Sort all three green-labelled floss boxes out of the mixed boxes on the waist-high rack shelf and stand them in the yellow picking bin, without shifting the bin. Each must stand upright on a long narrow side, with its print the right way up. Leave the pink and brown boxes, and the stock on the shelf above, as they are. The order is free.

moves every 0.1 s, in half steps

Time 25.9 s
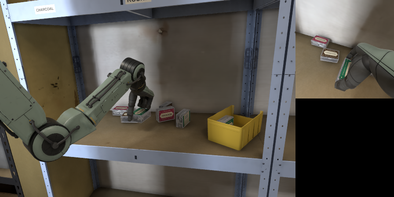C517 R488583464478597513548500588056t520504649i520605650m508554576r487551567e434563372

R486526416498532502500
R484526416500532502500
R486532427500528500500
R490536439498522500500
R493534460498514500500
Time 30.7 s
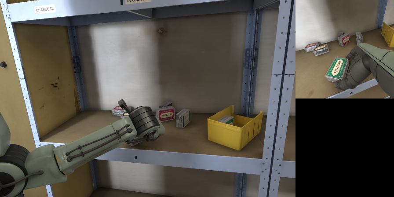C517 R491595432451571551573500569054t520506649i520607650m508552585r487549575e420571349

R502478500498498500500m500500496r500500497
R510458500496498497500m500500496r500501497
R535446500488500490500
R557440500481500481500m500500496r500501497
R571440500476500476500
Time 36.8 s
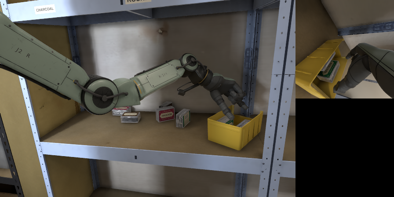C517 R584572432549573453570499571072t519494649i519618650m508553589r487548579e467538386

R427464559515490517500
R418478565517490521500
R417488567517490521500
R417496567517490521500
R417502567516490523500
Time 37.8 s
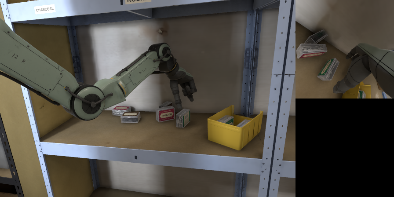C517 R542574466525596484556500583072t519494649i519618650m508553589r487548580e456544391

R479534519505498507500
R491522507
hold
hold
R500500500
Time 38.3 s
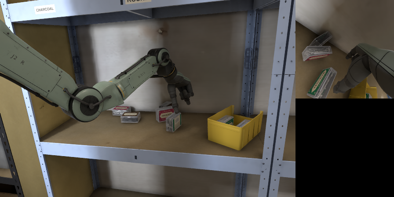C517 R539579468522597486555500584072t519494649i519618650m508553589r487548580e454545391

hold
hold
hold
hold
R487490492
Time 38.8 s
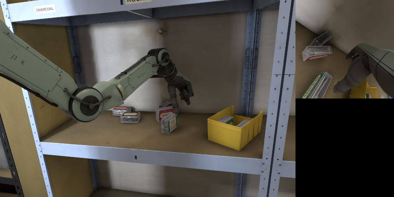C517 R539579468522597486555500584072t519494649i519618650m508553589r487548580e454545391

R473482481
R459480469
R448482461500502502500
R446496460
R451512465498502502500
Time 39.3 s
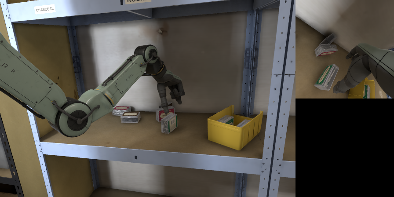C517 R528575460522597487556499583072t519494649i519618650m508553589r487548580e447553385

R464520474
R478522484
R489514494500502500500
hold
R500500500
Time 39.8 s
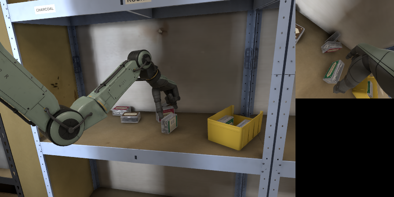C517 R522579456522597486557500582072t519494649i519618650m508553589r487548580e442557381

hold
R500506500t500502500i500497500
R500530502t500505500i500494500
R500552502t500505500i500494500
R500544500t500505500i500494500
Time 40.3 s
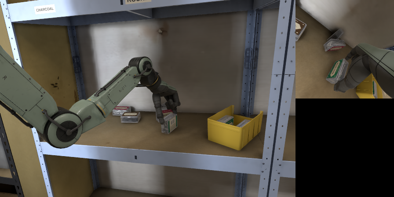C517 R522586456521597485557500582064t520499649i519612650m508553589r487548580e440558380

R500522500t500505500i500494500
Rt500505500i500494500
Rt500505500i500494500
Rt499500500i500498500
Rt500505501i501494501r500500499
Rt500510501i501490501m500500496r500500497
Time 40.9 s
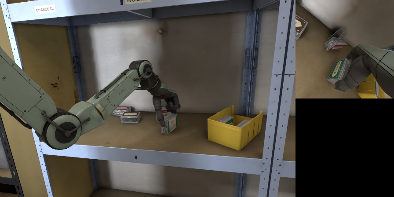C517 R522588456521597485557500582057t519503649i520606650m508553589r487548579e440559379

Rt501515500i501487500r500500496
Rt501514500m500500496
Rm500500496r500500497
Ri500487500m500500496r500500497
Rm500500496r500500497
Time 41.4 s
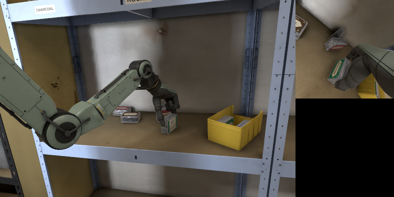C517 R522588456521597486557500582055t520504649i520605650m508553583r487549575e440559379

R500496500m500500496r500501497
R502478498i501487500m500500496r500501497
R509456495
R532440489500502500500m500501497r500501497
R556436479500506502500
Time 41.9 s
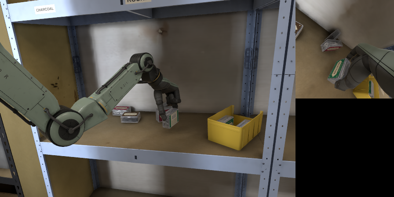C517 R524581456522597486557500582055t520504649i519605650m508553577r487550570e443557381

R571436474500508502500
R580440471500508500500r500502499
R585442468500508500500
R587448466500508500500
R591458467500508498500
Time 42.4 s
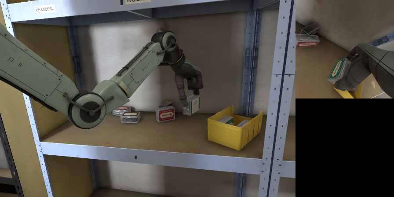C517 R545565448519597484563500578056t520504649i519605650m508554576r487552568e460546384

R595470466498510498500
R597484464500510498500
R597496464500510498500
R591504467500508498500
R580508471500508498500t499512500
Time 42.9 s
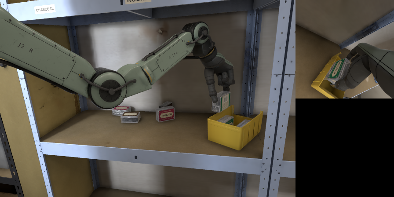C517 R572559438518597482569501572056t520504649i519605650m508554576r487552568e475532383

R559514478500506498500
R539514486500504498500
R519510495
hold
hold
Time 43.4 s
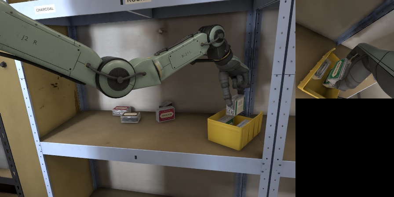C517 R584562433517597481572501569056t519504649i519605650m508554576r487552568e481526382

hold
R500518500
R500540500502500498500
R498564500
R498576500
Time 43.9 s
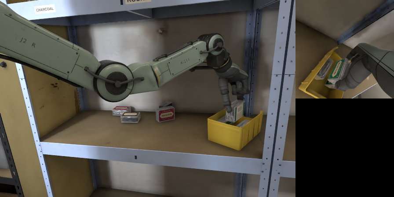C517 R584568433518597482572499569056t519504649i519605650m508554576r487552568e479529381

R500570500
R500556500
R498542500
R498530500
R498516500
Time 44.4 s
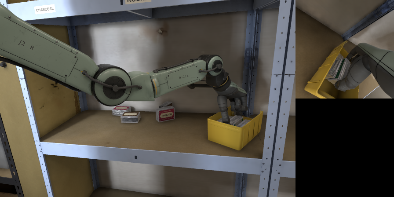C517 R583585433518597482572499569056t519504649i519605650m508554576r487552568e478531380

R500508500
R500504500
hold
Rt501513500
hold
Rt501510500i501490500
R500500500t500503500i500497500
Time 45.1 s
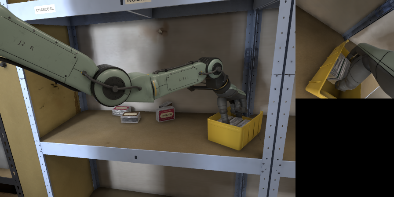C517 R583587433518597482572499569057t519504648i519605650m508554576r487552568e478531380

R500502500t499500500i500501500
Rt500499500
Ri500501500
Rt500499500
Rt500497500i500503500
Rt500493500i500508500m500499504r500498503
Rt500493500i500509500m500499507r500497507
Rt500496500m500500507r500497508
R500496502t501500500i500502500m500500507r500499507
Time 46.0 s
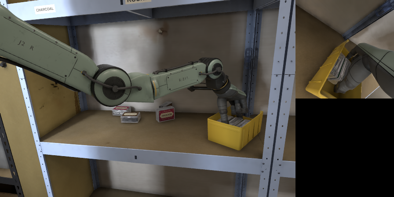C517 R583587433518597482572499569070t519495648i519616650m508553581r487549572e478531380

R500480502m500500507r500499505
R496460501t500501500
R482446509r500500502
R464440520
R450440530m500500501
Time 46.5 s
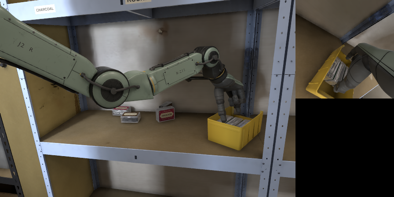C517 R581578435519597482572499569070t519496648i519617650m508553589r487548579e475533381

R443444535
R446446533
R451454528
R460472522
R473486518
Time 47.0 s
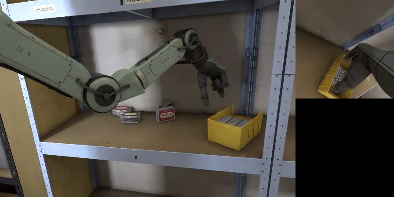C517 R566563444519597482572498569069t519496648i519617650m508553590r487549579e469537385

R484496509
hold
hold
hold
hold
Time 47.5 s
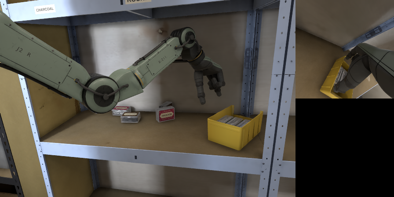C517 R564562445519597482572499569069t519496648i519617650m508553590r487549579e468537386

hold
hold
hold
hold
hold
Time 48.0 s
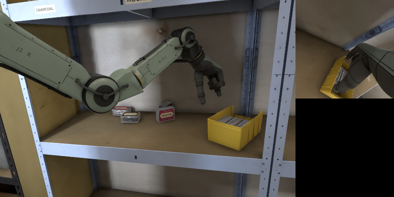C517 R564562445518597482572499569069t519496648i519617650m508553590r487549579e468537386

done
